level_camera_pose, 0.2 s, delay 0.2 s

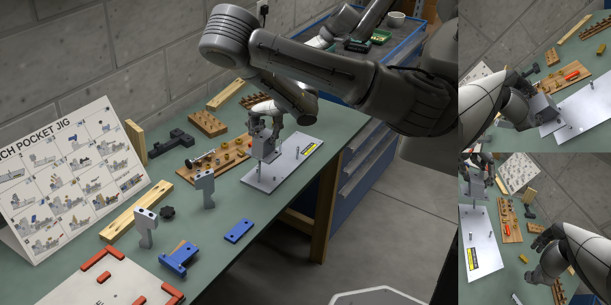R 253 750 1450, 0 100 0, -100 0 -3, 51, tips 13 17 134, 25 85 136, 7 85 135, -11 44 71. L 99 786 1152, -4 100 -3, 80 1 -60, 34, tips 14 -24 134, 27 -75 135, 7 -75 136, -11 -47 60. Base. Camera 1806, 0 59 81, 100 0 0
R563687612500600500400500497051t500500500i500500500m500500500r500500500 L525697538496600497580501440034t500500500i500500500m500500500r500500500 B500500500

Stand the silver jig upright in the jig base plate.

Rt500499500 L524699537498600499580501440019t499472491i498513496m499514494
